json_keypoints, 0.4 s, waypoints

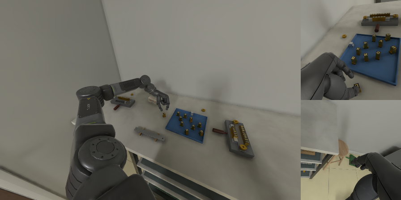R 319 -388 241, 0 0 -100, 100 0 0, 96, tips 15 -12 123, 21 106 124, 4 106 125, -13 107 122, -28 104 102. L 427 463 67, -15 -37 -92, -93 36 0, 9, tips 15 -29 125, 15 -65 126, 6 -43 74, -10 -40 66, -21 -39 59. Base. Head 56 32. Camera 83 74 502, 43 70 -57, 82 -57 -7
{"right": {"points": [319.3, -387.5, 361.4, 261.2, -387.7, 241.5, 377.2, -387.4, 241.4], "thumb": [15.0, -12.0, 123.1], "index": [21.1, 105.6, 124.2], "middle": [3.9, 106.3, 125.3], "ring": [-12.5, 106.7, 121.6], "little": [-28.1, 104.4, 102.2]}, "left": {"points": [444.2, 507.1, 177.5, 413.0, 468.2, 67.3, 440.4, 457.5, 67.3], "thumb": [14.6, -29.4, 124.5], "index": [15.0, -64.5, 125.8], "middle": [6.2, -43.3, 74.0], "ring": [-10.0, -40.2, 65.8], "little": [-20.9, -39.4, 59.2]}, "base": [0.0, 0.0, 0.000], "head": [0.969, 0.561]}

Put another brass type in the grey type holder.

{"right": {"points": [319.2, -388.0, 361.3, 261.1, -388.0, 241.4, 377.1, -387.8, 241.3]}, "left": {"points": [426.4, 461.9, 188.4, 412.2, 466.5, 68.4, 439.2, 456.0, 68.3], "thumb": [14.8, -29.7, 123.8], "index": [14.4, -64.2, 125.1], "middle": [6.3, -43.3, 74.4], "ring": [-10.1, -40.2, 66.3], "little": [-20.6, -39.4, 59.2]}}
